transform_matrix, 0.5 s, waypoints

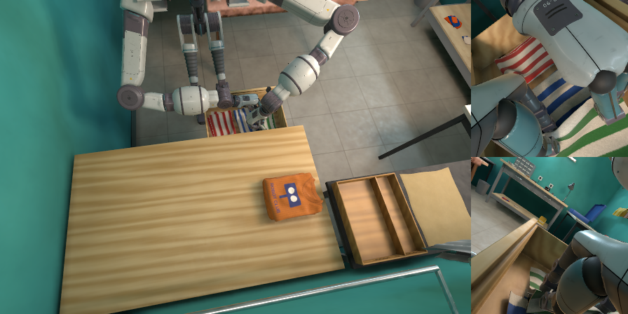R 432 257 704, 0 37 -93, 0 93 37, 0, tips 21 43 154, 30 61 155, 6 61 155. L 543 260 707, -1 38 -93, 0 93 38, 0, tips 21 -41 154, 29 -62 155, 5 -61 155. Base. Camera 1108 -4 1814, -32 8 -94, 16 99 3
right matrix: -1.000 -0.003 0.003 0.432 -0.002 0.930 0.367 0.257 -0.004 0.367 -0.930 0.704; gripper: 0.000; thumb: 0.021 0.043 0.154; index: 0.030 0.061 0.155; middle: 0.006 0.061 0.155
left matrix: -1.000 -0.003 -0.005 0.543 -0.004 0.926 0.378 0.260 0.004 0.378 -0.926 0.707; gripper: 0.000; thumb: 0.021 -0.041 0.154; index: 0.029 -0.062 0.155; middle: 0.005 -0.061 0.155
base: 0.000 0.000 0.000

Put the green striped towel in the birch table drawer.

right matrix: -1.000 -0.003 0.002 0.432 -0.002 0.927 0.376 0.240 -0.003 0.376 -0.927 0.704; thumb: 0.023 0.061 0.148; index: 0.029 0.052 0.151; middle: 0.007 0.056 0.152
left matrix: -1.000 -0.002 -0.007 0.543 -0.005 0.921 0.390 0.244 0.006 0.390 -0.921 0.707; thumb: 0.023 -0.058 0.149; index: 0.029 -0.051 0.151; middle: 0.006 -0.056 0.152
